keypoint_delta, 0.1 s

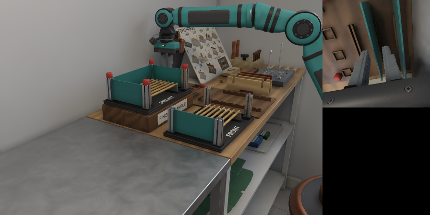R 22 335 1371, 0 100 0, -84 0 55, 22. Base. Camera 439, 0 36 93, 100 1 0

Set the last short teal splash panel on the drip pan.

R499520500 B500500500
